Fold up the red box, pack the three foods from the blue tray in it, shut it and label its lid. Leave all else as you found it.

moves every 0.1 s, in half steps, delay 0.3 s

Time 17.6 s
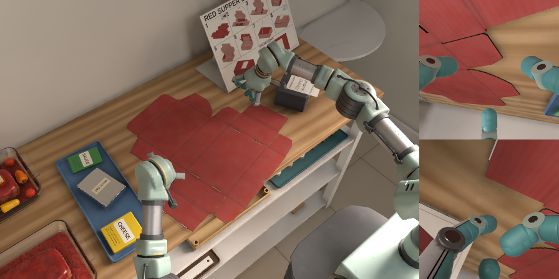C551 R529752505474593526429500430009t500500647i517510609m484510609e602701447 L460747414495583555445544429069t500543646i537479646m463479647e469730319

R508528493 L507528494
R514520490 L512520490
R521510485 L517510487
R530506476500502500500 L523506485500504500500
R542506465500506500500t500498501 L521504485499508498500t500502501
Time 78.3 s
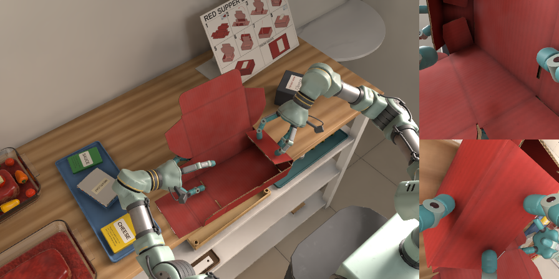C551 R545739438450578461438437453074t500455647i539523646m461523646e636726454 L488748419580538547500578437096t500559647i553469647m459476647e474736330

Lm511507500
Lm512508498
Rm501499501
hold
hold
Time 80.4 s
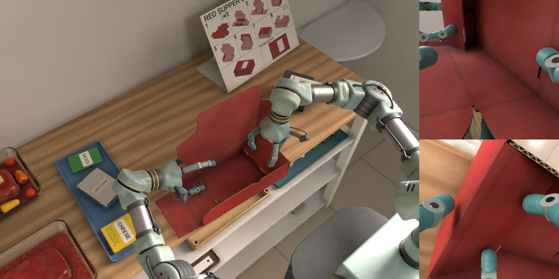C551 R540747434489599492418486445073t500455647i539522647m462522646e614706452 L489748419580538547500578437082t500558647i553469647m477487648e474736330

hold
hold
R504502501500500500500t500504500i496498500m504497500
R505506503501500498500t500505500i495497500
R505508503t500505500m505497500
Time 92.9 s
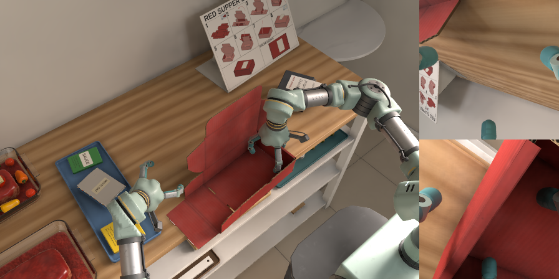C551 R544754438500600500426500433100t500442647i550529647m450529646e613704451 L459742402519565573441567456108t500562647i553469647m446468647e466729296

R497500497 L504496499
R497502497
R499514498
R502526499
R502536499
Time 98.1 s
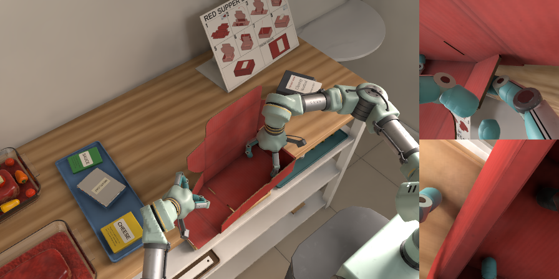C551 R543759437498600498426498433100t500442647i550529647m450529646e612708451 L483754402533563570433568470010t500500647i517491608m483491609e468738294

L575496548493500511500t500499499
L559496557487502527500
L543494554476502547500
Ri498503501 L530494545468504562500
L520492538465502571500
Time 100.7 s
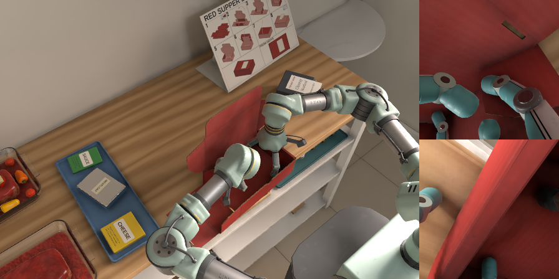C551 R543759437498600498426497433100t500442647i550529646m449529646e612708451 L506753417483590541407500462010t500500646i517491608m483491609e473712339

R501522498505500496500 Lt500500501
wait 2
Ri499501501
hold
L500500492508500485500
Ri499502501 L496502474521500458500
L490504459534498433500
L484504453540498419500
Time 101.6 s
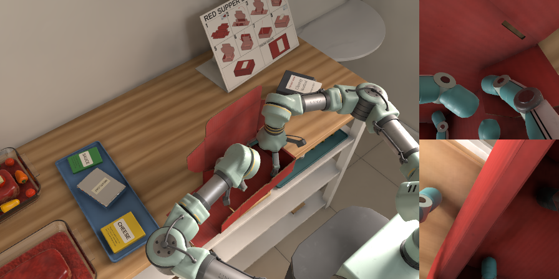C551 R543759437498600498426498433100t500442647i550529647m450529646e612708451 L506753417484590541407500462010t500500647i517491608m483491609e473712339

Rm497501501 L477504452542496418500
Ri499501501 L470504448541496421500
L454502443534496438500
Ri499502501 L430500440521496460500e506536379
L423492431502496485500
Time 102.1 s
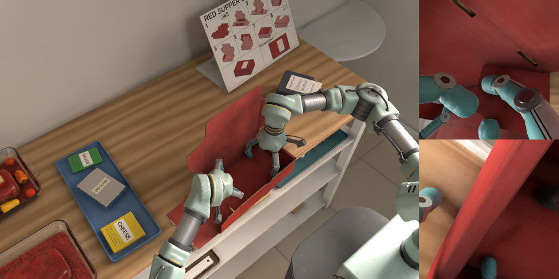C551 R543759437498600498426498433100t500442647i550529647m450529647e612708451 L506754411519579559417545466010t500500647i517491608m483491609e469732316

L436482419481492499500
L453472407466488506500
Rm497503501 L464468400459486508500
Ri499503501 L473472416462486507500
Rm497503500 L484482446
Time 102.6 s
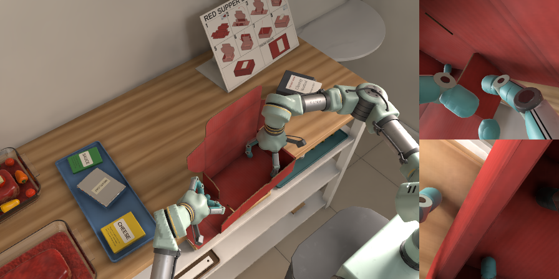C551 R543759437498600499426498433099t500442647i550528647m450528647e612708451 L492753396535566567434568468010t500500647i517491608m483491609e469739292

L496492478488496502500
hold
hold
hold
Ri499503501 L489508455486490496500
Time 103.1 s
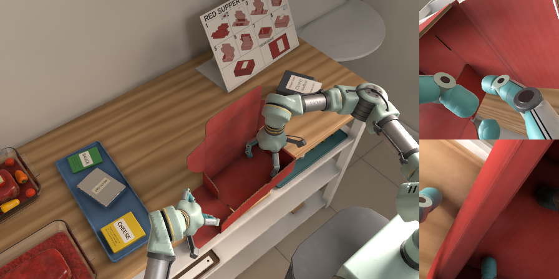C551 R543759437498600499426498433100t500442647i550529646m450529647e612708451 L488749382529578555435558451010t500500647i517491608m483491609e466728285

Rm497503501 L477520411474478491500
L468532374463468488500
L470538371463468488500
L478550406470476490500
L491560448481486493500
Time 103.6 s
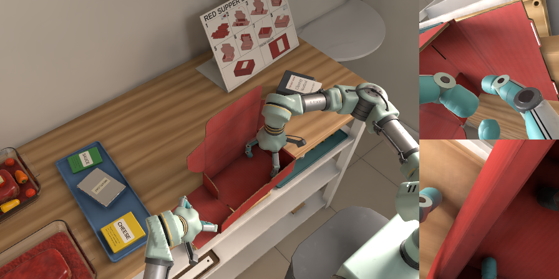C551 R543759437498600499426498433100t500442647i551529646m450529646e612708451 L486751374527582550440555442010t500500647i517491608m483491609e467726281

L505560490
L518552511
Rm498504500 L531532528
L539510534
L533472532495508504500
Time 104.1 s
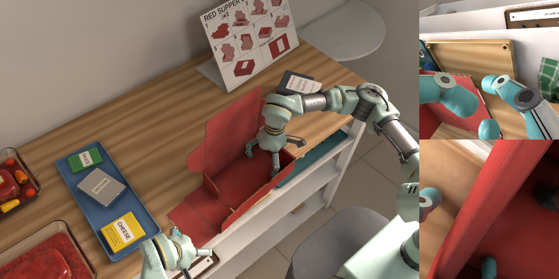C551 R543759437498600499426498433100t500442647i550529646m450529647e612708451 L482762360526588540452548426010t500500647i517491608m483491609e470723267

L521438523492518507500
Ri499503502 L517416522487528512500
L523412527483532513500
L539418539480532518500t500499499
L550428550479528521500t500497498
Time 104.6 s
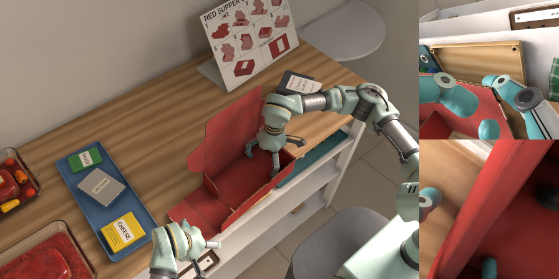C551 R543759437498600499426498433100t500442647i551529646m450529646e612708451 L488760365526590536447544428010t500501647i517491608m483491609e468726275

L563446558478524523500
Rm497503501 L569466563476520526500t500495497
L572490566476518526500t500494497
L568508561480514525500
Ri499504501 L551514543486510517500
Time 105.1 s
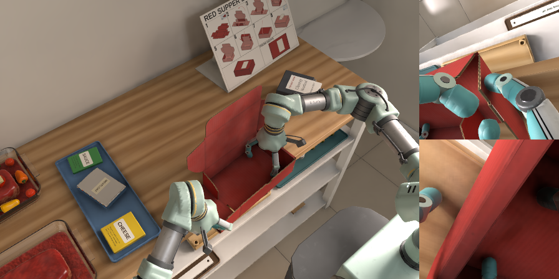C551 R543759437499600498426498433100t500442647i551529647m450529646e612708451 L497746373519597518428526436012t500503648i517491608m483491609e464716298

L525506522492502509500t500496498
Rm497503501 L500482500493482506500t500496498
L483458484492462509500
L484448467490446509500t500498499
L496452453492438507500
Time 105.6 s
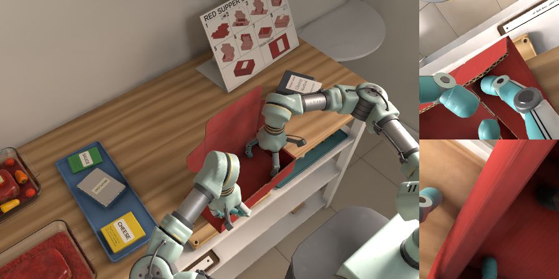C551 R543759437498600498426498433100t500442647i550530647m450530647e612708451 L507747382507600505421508439010t500499646i517491608m483491609e467709322

L516474441500434500500t500500499
Ri499503501 L531498436511438495500t500501500
L537530449529450485500t500502501
Ri499502501m497502500 L534550467542464481500t500502502
L522544483537478485500t500502501
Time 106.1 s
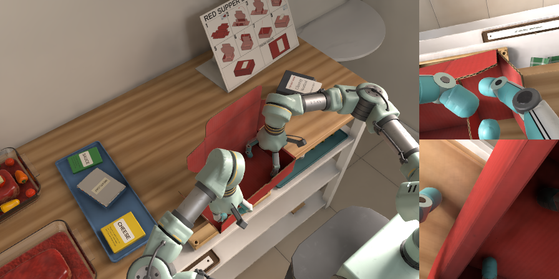C551 R543759437498600499426498433100t500442647i550530647m450530647e612708451 L506739374501600503450503413012t500497645i517491608m483491609e466703320

L510526493522490491500
hold
hold
hold
hold
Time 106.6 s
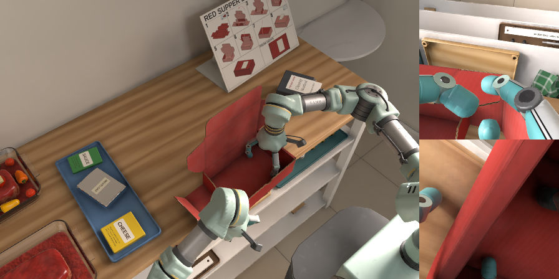C551 R543759437498600499426498433100t500442647i550529647m450529647e612708451 L511746369508597525470526408010t500500646i517491608m483491609e465720309

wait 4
L487512519504500499500
L473522542508504498500
L460522560500514500500
L454510570489524503500
L463498578482536510500
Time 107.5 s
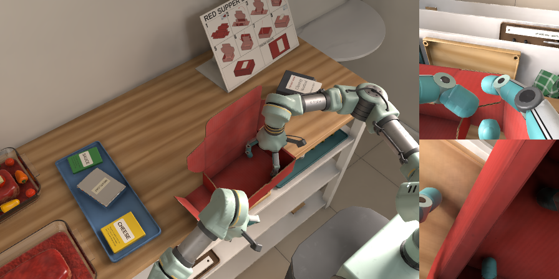C551 R543759437498600498426498433100t500442647i550529647m450529646e612708451 L511746369508596526470527408010t500500646i517491608m483491609e465721308

L476494587482546510500
L495494589486558510500
L514496588490568509500
L532496578493574511500t500499500
L545498568493576511500
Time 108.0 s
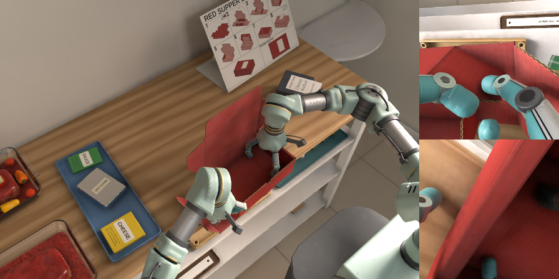C551 R543759437498600498426498433100t500442647i550529646m450529646e612708451 L503749383510598518454520414010t500500646i517491608m483491609e466718317

L557498552493576512500t500499500
L566498539494578514500
L573498522494578516500
L572500510494574514500t500498500
L552500501497552511500
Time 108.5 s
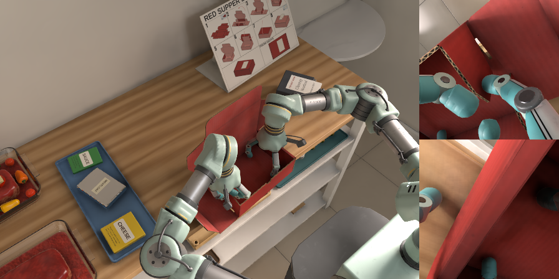C551 R543759437498600498426498433100t500442647i550529646m450529646e612708451 L509748399509599506416511447010t500501647i517491608m483491609e472709336

Rm497502501 L529500500t500498499
Lt500499499
Ri500502501 L502500499500502500500
Ri500502501 L499498498t500499499
hold
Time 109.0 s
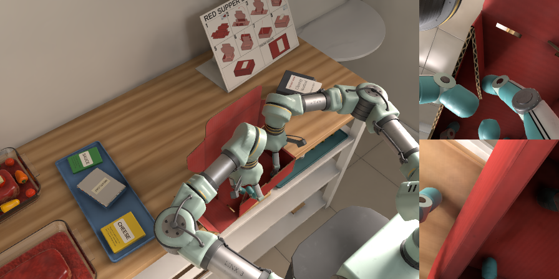C551 R543759437498600498426498433100t500442647i550530646m450530646e612708451 L521748401501600501401501488010t500500647i517491608m483491609e478702347

hold
hold
Ri499501501 Lt500500499
hold
hold
hold
hold
Lt500499500
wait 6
Lt500500501
Rm497501500 L500494500500498500500
L491470498500486500500
L482442495500470500500
Ri500501502 L462422478502454493500t500499499
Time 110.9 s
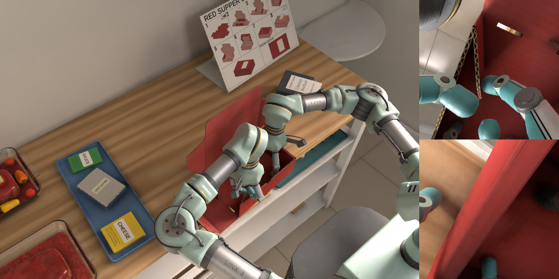C551 R543759437498600499426498433100t500442647i550529646m450529647e612708451 L521748401501600501401501489010t500500647i517491608m483491609e478702347

L445420456506442486500
L425428431510434478500
R501522498m497501501 L419440418513432473500
L437460435510450478500t500501500
L466478462
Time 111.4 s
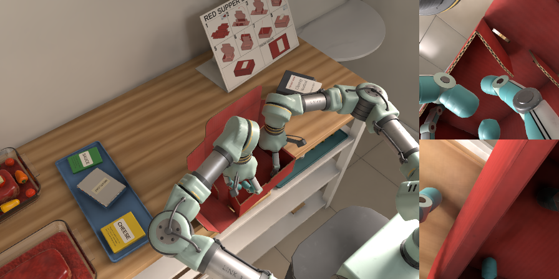C551 R543759437498600498426497433100t500442647i550529647m450529646e612708451 L515736397504600503407505464010t500499647i517491608m483491609e476697342

hold
L502498499500498500500
hold
Ri500502501m497502501
hold
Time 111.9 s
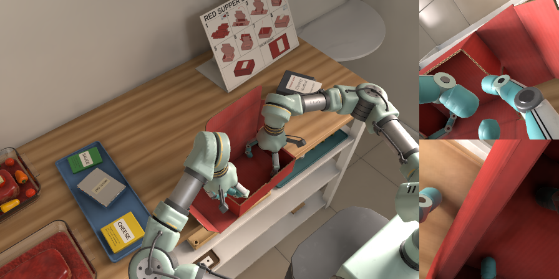C551 R543759437498600498426498433099t500442647i550528647m450528647e612708451 L506730387514598511421518441010t500500647i517491608m483491609e468700324

L484504480506496498500
L454512443516488497500
L426520407526480496500
L411528385535476498500
L418548393539474499500
Rm497502500 L437576415542472502500
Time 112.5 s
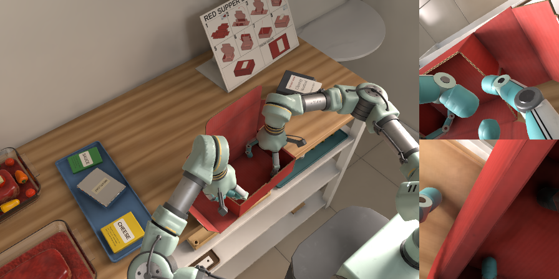C551 R543759437498600498426497433100t500442647i550529647m450529647e612708451 L504731385514598514423520440010t500500647i517491608m483491609e466702320

Ri500502501 L463600446541474504500
L488610474537478506500
L508604498531484507500
L522592512523488508500
L532578522515492508500
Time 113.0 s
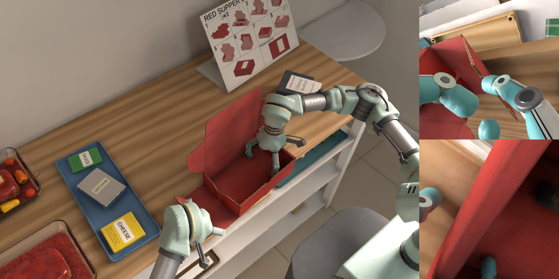C551 R543759437498600498426498433099t500442647i550528647m450528647e612708451 L488743366509590543435538434010t500500647i517491608m483491609e465718280

Ri500503501 L537568526509494508500
L541552532506496507500
Rm497503501 L544532537
L548512542m500500499
L549502546
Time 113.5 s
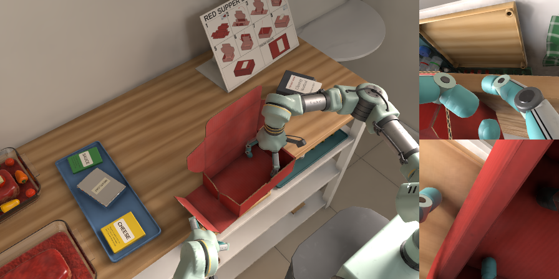C551 R543759437498600498426498433100t500442647i550529647m450529646e612708451 L491762368500582557438545435010t500500647i517491608m483491609e470728270

L541484540499500498500
L527460527498502494500
L516436518497504490500m501499501
Rm497503500 L511424516496508487500m501498501
L517424522491508484500
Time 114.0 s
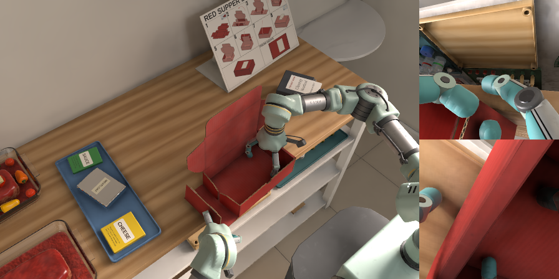C551 R543759437498600499426498433100t500442647i550529647m450529647e612708451 L500765376499581559439546436010t500500647i517491608m483492607e469736282

L526428532482506482500t500498499
L538436543473504479500
L547448551466504479500t500496498
L542462544468504483500t500495498m499500500
L530478529478502488500
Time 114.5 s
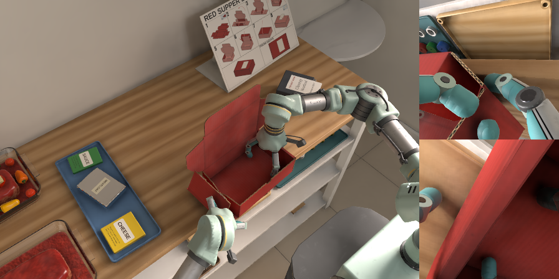C551 R543759437498600498426498433100t500442647i550529646m450529646e612708451 L504752380508583555441548435011t500503648i517491608m484490608e466730293

L498486501491506492500t500494497
L464490471499512490500
L435488451502520487500
L420486441501524483500
Rm497502501 L411474447502524485500
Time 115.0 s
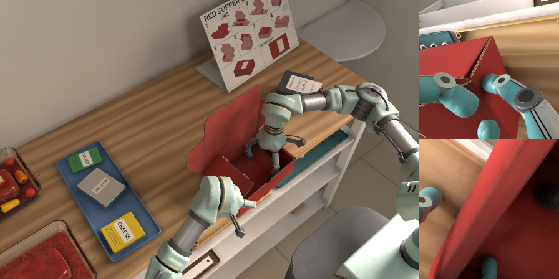C551 R543759437498600498426498433100t500442647i551529646m450529646e612708451 L511745387519591538444542428010t500501647i517491608m483490608e466724312

L409452467502520487500t500501500
L409430490502516493500t500503501
Rm497503501 L413410509501512496500
L430418517500508500500t500502501
L458444515
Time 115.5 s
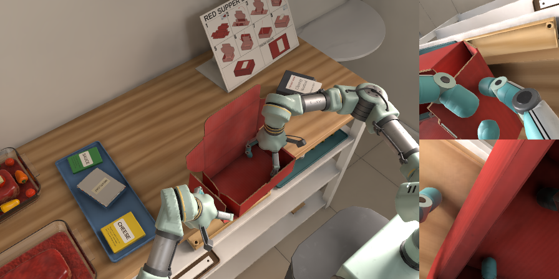C551 R543759437498600498426498433100t500442647i550529646m450529646e612708451 L495741377534587535439549438012t500497645i517491608m483490608e464722295

hold
hold
L500498500
hold
Li500500501m500500501
